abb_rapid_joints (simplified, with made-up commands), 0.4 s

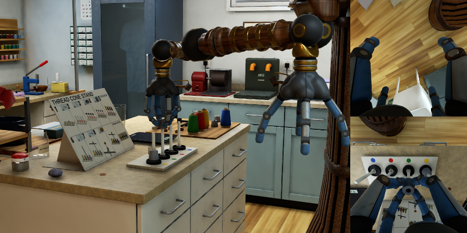R joints 3 79 -86 82 78 -93 46, 644 182 1025, 0 0 -100, 84 54 0, 29, tips 0 -24 178, 23 0 179, 0 25 178, -25 0 178. L joints 27 84 86 119 -87 -97 -56, 149 748 1098, 0 0 -100, 0 -100 0, 195, tips 0 110 179, 110 0 179, 0 -110 179, -110 0 179. Torso joints 403. Base. Camera 248 2052 1376, 18 -97 -17, -98 -18 0
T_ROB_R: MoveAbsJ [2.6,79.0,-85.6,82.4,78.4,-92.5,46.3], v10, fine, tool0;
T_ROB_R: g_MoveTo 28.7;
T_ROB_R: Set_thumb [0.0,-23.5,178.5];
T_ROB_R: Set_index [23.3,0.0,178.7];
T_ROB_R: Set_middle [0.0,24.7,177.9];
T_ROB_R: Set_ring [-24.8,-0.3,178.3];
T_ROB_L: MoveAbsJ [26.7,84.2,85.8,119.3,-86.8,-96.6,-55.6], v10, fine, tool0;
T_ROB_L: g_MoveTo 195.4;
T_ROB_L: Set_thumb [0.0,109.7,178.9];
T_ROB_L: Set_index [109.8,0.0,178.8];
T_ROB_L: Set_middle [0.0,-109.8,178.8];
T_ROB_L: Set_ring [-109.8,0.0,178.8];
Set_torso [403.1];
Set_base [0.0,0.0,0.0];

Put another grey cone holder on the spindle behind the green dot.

T_ROB_R: MoveAbsJ [2.6,77.3,-87.7,81.5,77.0,-90.0,45.9], v100, fine, tool0;
T_ROB_R: g_MoveTo 14.0;
T_ROB_R: Set_thumb [0.0,-13.1,173.3];
T_ROB_R: Set_index [6.2,0.4,169.4];
T_ROB_R: Set_middle [-0.8,8.6,169.8];
T_ROB_R: Set_ring [-7.0,-0.9,168.6];
T_ROB_L: MoveAbsJ [26.7,84.1,85.9,119.3,-86.7,-96.5,-55.6], v10, fine, tool0;
Set_torso [404.0];
Set_base [0.0,-0.1,0.0];
